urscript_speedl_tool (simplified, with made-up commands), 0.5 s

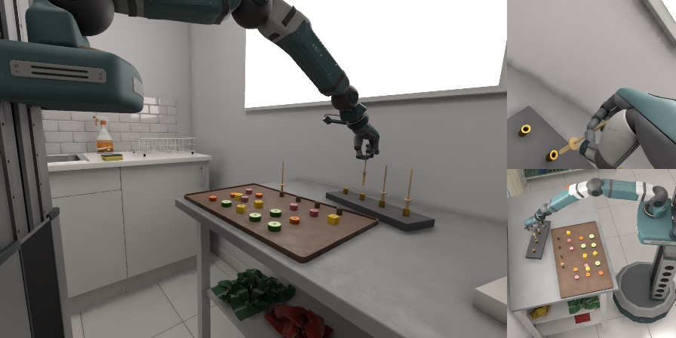R 383 95 797, 10 99 5, 91 -11 41, 0, tips 17 37 106, 19 52 108, 6 44 67. Base. Camera 257, 0 16 99, 100 -2 0

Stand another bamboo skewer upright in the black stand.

speedl(in_tool([0.000, 0.001, 0.025, -0.02, 0.00, 0.00]), a=5)
rq_move(255)
set_thumb([0.000, 0.000, 0.000])
set_index([0.000, 0.000, 0.000])
set_middle([0.000, 0.000, 0.002])
set_base([0.000, 0.000, 0.000])
